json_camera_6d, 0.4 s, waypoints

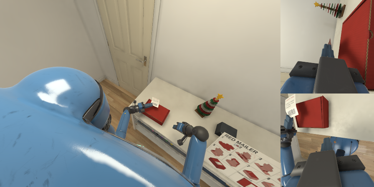R 258 251 697, -23 19 95, 84 54 9, 0. L 100 104 864, 95 -22 22, -3 64 77, 0. Base. Camera 912, 0 -60 -80
{"right": {"position": [0.258, 0.251, 0.697], "rotation": [0.497, -0.819, 0.285, 0.837, 0.540, 0.090], "gripper": 0.000}, "left": {"position": [0.100, 0.104, 0.864], "rotation": [0.311, 0.735, -0.602, -0.032, 0.641, 0.767], "gripper": 0.000}, "base": [0.000, 0.000, 0.000]}

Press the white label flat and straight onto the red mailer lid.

{"right": {"position": [0.240, 0.194, 0.762], "rotation": [0.517, -0.809, 0.280, 0.828, 0.556, 0.079], "gripper": 0.000}, "left": {"position": [0.113, 0.136, 0.853], "rotation": [0.100, 0.707, -0.700, -0.096, 0.708, 0.700], "gripper": 0.000}, "base": [0.000, 0.000, 0.000]}
